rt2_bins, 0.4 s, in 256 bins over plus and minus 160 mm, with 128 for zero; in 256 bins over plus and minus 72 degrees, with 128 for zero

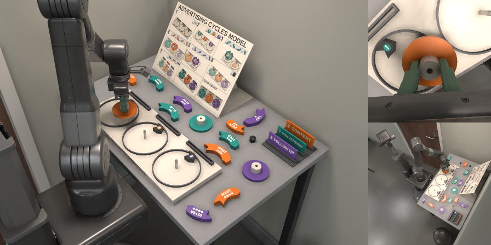R 322 222 99, 0 0 -100, -55 -83 0, 30. Base. Camera -210 -767 1040, 46 57 -68, 77 -63 0

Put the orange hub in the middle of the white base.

0 128 56 128 128 128 128 254 128 128 128
